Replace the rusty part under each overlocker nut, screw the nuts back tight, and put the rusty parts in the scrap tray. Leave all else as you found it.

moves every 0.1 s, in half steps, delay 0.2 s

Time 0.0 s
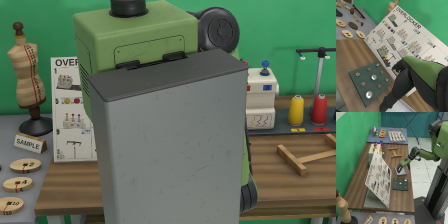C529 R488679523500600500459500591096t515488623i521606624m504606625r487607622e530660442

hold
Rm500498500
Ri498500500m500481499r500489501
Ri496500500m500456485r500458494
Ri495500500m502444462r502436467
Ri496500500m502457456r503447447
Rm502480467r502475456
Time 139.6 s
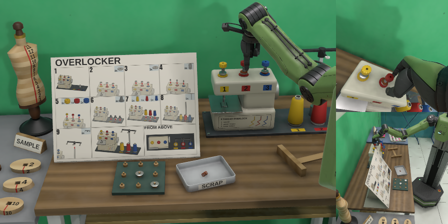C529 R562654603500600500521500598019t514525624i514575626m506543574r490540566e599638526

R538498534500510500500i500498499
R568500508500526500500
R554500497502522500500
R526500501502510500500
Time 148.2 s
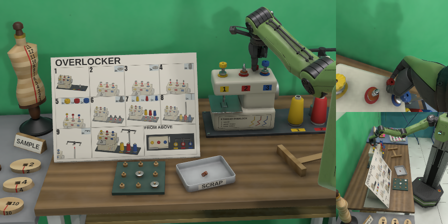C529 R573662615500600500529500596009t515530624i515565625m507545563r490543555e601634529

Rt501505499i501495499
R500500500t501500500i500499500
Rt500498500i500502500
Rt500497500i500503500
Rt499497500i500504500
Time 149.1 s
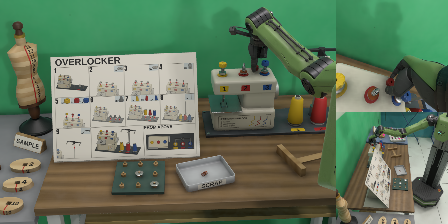C529 R573662615500600500530500596016t515526624i515569625m507545563r490543555e601634529

Rm500500506
Rm500500502r500500504
Rm500500502r500500503
Rm500500502
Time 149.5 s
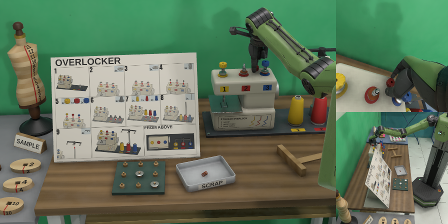C529 R573662615500600500530500596019t515524624i515571625m507544570r490540563e601634529

hold
R500494500m500500502
R500484500m500500502
R496470496
R489458489500496500500
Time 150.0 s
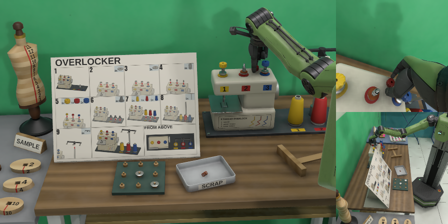C529 R573662615500600500529500596019t515524624i515571625m507543573r490540566e601634529

R473454480500492500500
R456460467500488500500
R452480463500488500500
R460506468500490500500
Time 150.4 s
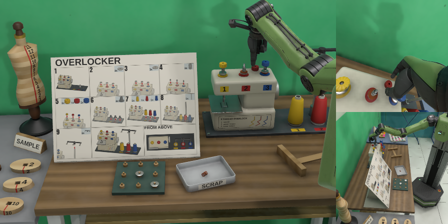C529 R571654613500600500527500596019t515523624i515571625m507543574r490540566e600633529

R475526481498494500500
R486534491
R496528500
R500518500
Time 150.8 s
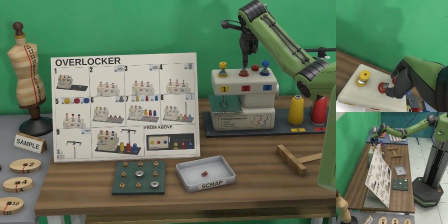C529 R563654607500600500520500598019t515523624i515571625m507543574r490540566e598636527

R500508500
hold
R500502500
hold
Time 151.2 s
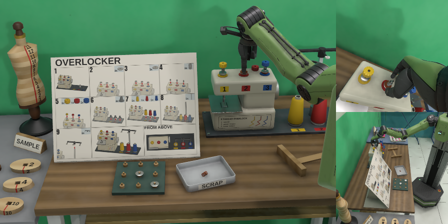C529 R562658607500600500520500598019t515523624i515571625m507543574r490540566e598638527

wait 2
Rt499503500i500497500
Rt499504500i500496500
Ri500496500
Rt500504500i500496500
Rt500504500i500496500
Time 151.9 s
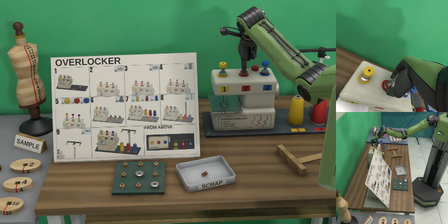C529 R562659607500600500520500598015t515526624i515568625m507543574r490540566e598638526

Ri500496500
Rt500503500i500496500
Rt500503500i500496500
Rt500504500i500495500
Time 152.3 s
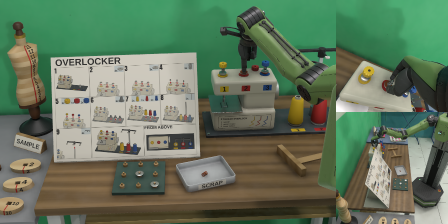C529 R562659607500600500520500598008t515530624i515564625m507543574r490540566e598638526

Rt500504500i501495500
Rt500504500i501495500
Rt500504500i501495500
Rt500502499i500497499
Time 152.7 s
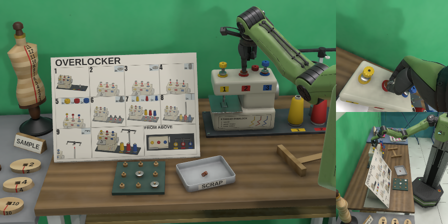C529 R562659607500600500520500598002t515534624i516559626m507543574r490540566e598638526

Rt501506498i501493497m500500497r500500498
Rt501508497i501492497r500500497
Rt501509497i501492497m500500497
Rm500500497r500500497
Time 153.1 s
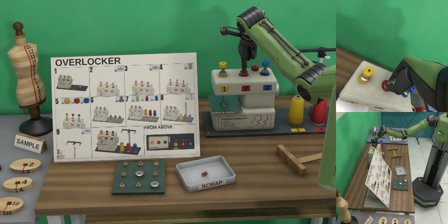C529 R562658607500600500520500598001t515534624i516557625m507544573r490540565e598638527

Rm500500497r500500497
Rt501508498m500500497
R500498500m500500497r500500497
R500490500
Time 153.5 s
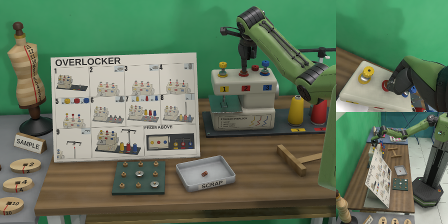C529 R562659607500600500520500598000t515535624i516557625m507544569r490540561e598638526

R500480500m500500497r500501497
R500472498
R500466498500498500500m500500497r500501498
R500466500
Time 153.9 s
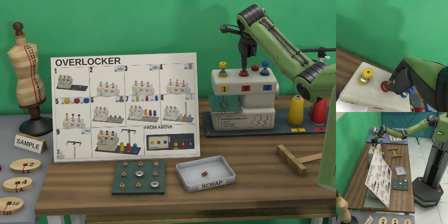C529 R562656607500600500520500598000t515535624i516557625m507544566r490541558e598637527

R498468500500498500500
R494478504500496500500m500501498r500501499
R486490507500492500500
R471512514500486500500
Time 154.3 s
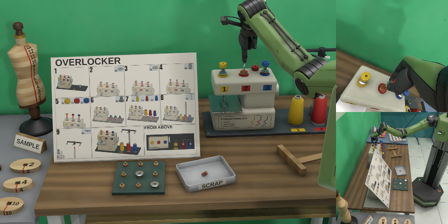C529 R562650607500600500519500598000t515535624i516557625m507544564r490542557e597634528

R463530518500484500500
R463542516500484500500
R471546512502488500500
R486542507
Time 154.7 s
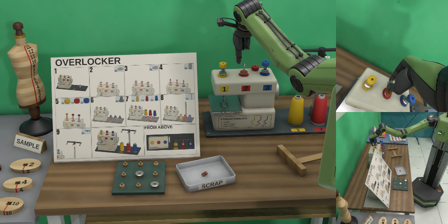C529 R556653610500600499509501600001t515535624i516557625m507545563r490542556e593632528

R496534504
R500522502
R498514500
hold
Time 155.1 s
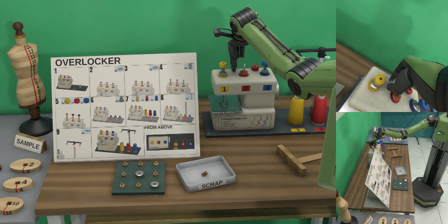C529 R554661611500600500505500600001t515535624i516557625m507545563r490542556e591634527

hold
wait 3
Rt501504499i501496499
Rt500499500i500499500
Rt500498500i500502500
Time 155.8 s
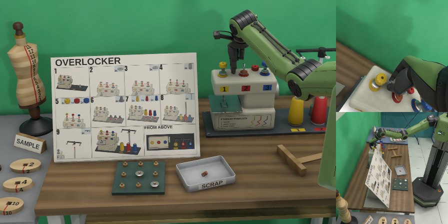C529 R553662611500600500505500600001t515535624i516557625m507545563r490542556e591635527

Rt500497500i500503500
R500502500t500497500i499504500
Rt500495500i499506500m500500502r500499502
R500500498i499506500m500497504r500499505
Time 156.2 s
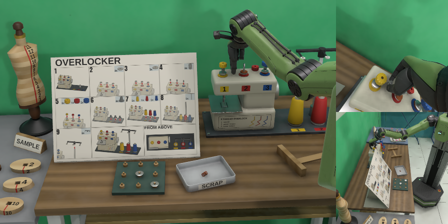C529 R553662611500600500505500600005t515532624i516559625m507545563r490542556e591635527

Rm499500505r500499505
Rm500498506r500499506
R500500500m499500507r500499505
Rm500500506r500499504
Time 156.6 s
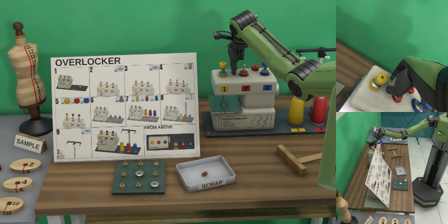C529 R554662611500600500505500600012t515528624i515566625m506544567r490541561e592635527

Rr500500503
hold
Rm500500501
R500494500
R500488500
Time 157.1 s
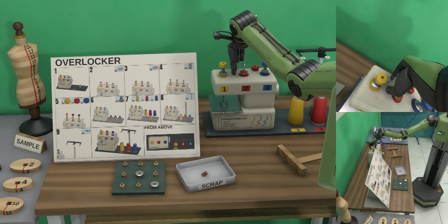C529 R554662611500600500505500600012t515528624i515566625m506543573r490540566e592635527

R500480500
R500474498
R500476500
R500484500
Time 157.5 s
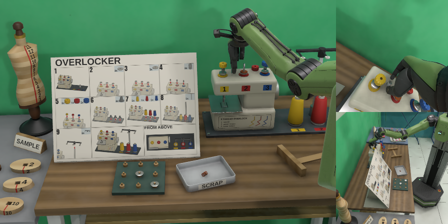C529 R554660611500600500505500600012t515528624i515566625m506543574r490541566e591634527

R500492500
hold
hold
hold
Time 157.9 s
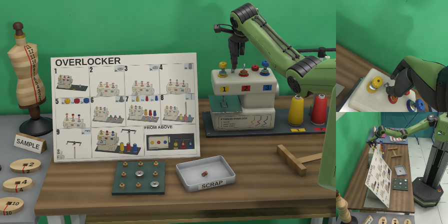C529 R554656611500600500505500600012t515528624i515566625m506543574r490541566e591633528

Rt500498500i500502500
Rt500490502i499512502
Rt500477502i499526502
Rt500467500i500533499
Rt501469497i501527496
hold
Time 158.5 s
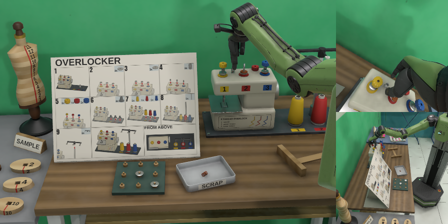C529 R554656611500600500505500600027t515519626i514578628m506543574r490541566e591633528

hold
Rt500497499
hold
R502500498t500508501i500491501
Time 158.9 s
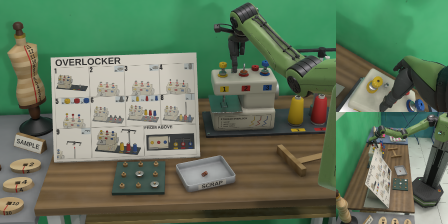C529 R554656611500600500505500600069t515489623i515603625m506543574r490541566e591633528

R508500494500504500500t500516501i500488501
R517502491500508500500t500515499i500489500
R521502489500510500500t500512494
R523506487500512500500t500511487i500494490
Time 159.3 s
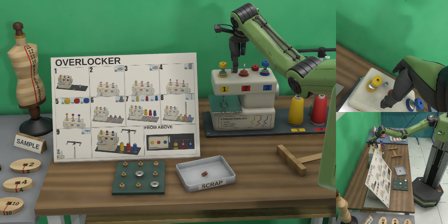C529 R555657610500600500507500600054t516499624i515592627m506543574r490541566e592633528

R525508487500514500500t500511484i500489482
R525510487500512500500t501511487i501489483
R521510489498510500500t500506493i501491490
R514512493498508500500i501497498
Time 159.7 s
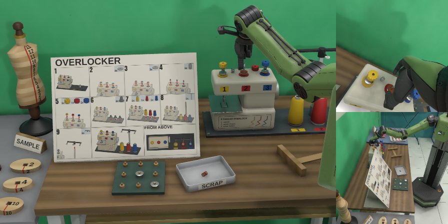C529 R560658608500600500516500599033t516514611i515580613m506543574r490541566e596636527

R508512494500506500500t500504500i500495500
R506514496t500502500i500498499r500500499
R504516496500502500500t500502500i500497500r500499500
R502516498i500498500
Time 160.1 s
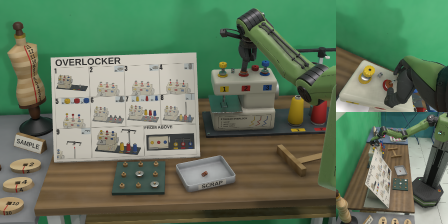C529 R562660607500600500521500598024t516519606i516574608m506543574r490541566e598638526

R500514500t500502499i500496499m500500498r500500498
R500512500t500499500i500499500m500501500r500501500
R500508500t500502500i500497499m500500499r500501499
R500506498t501501501i500502501m500500501r500500501
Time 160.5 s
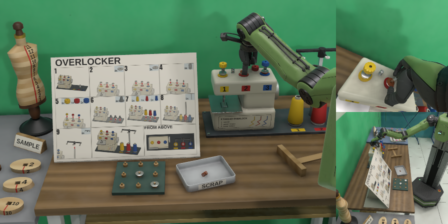C529 R563663607500600500521500598020t516521606i517570607m506543573r490540565e599640525

Rm500500501
hold
hold
Rt500505500i500495500
hold
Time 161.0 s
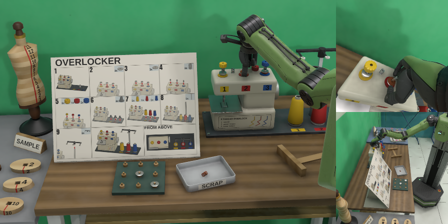C529 R563665606500600500521500598020t517522607i517572608m506544574r490540566e599640525

Ri500495500
Ri501495500
Ri501495500
Rt501501500i501495500
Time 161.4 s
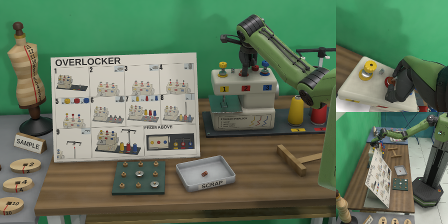C529 R563665606500600500521500598013t517527607i517567608m506544574r490540566e599640525

Rt500503500i500495500
Rt500504500i500497500
Rt500501499i500498499
Rt500503498i501496498m500500498r500500498
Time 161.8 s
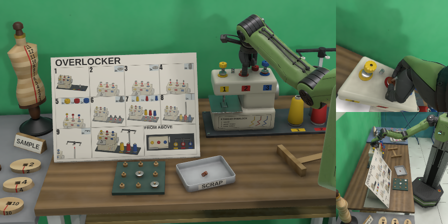C529 R563664606500600500521500598010t517528607i518562609m506544574r490540566e599640525

Ri501496497m500500497r500500497
Rt501504498i501495498m500500497
Rm500500497r500500497
Rm500500497r500500497
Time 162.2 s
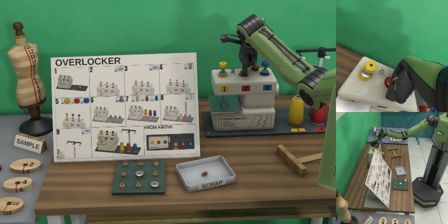C529 R563664606500600500521500598009t517529607i518562608m506544572r490540563e599640525

hold
Rt500503498m500500497r500501497
R498496500
R498486500m500500497r500501498
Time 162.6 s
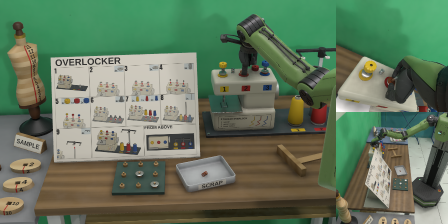C529 R563664606500600500521500598009t518529607i518563608m506544569r490540560e599640525

R500474502
R500464500
R500460500
R500458500500498500500
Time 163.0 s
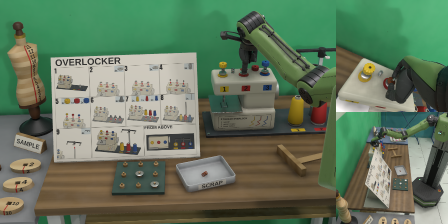C529 R563661606500600500521500598009t518529607i518562609m507544566r490541558e599639526

R496464492
R489474475500498500500
R481494453500496500500
R470516428500494500500
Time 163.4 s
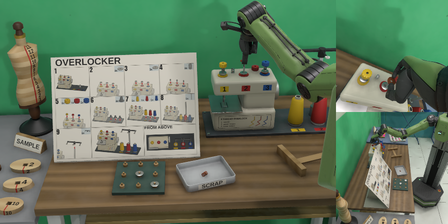C529 R562653605500600500520500598009t518530607i518563609m507544565r490541558e598636527

R463534412500490500500
R459546406498486500500
R459552406498482500500
R457556403498476500500
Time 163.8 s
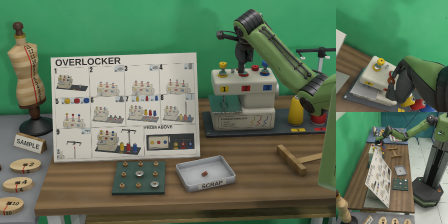C529 R556657591500600501515499599009t518530607i518563609m507544565r490541558e599644523

R457558405498470500500
R459560408498466500500
R459562410500464500500
R459564412500462500500
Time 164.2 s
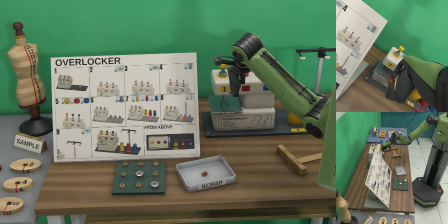C529 R548669571500600500497500600009t518530607i518563609m507544565r490541558e601657512

R461564414498462500500
R463566414498460500500
R463570418500460500500
R465574420500460500500
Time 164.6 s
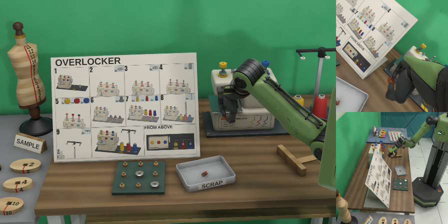C529 R541682553500600500471500596009t518530607i518563609m507544565r490541558e603668499

R466576424500464502500
R470578432498468502500
R477570449500476500500
R486554469500484500500
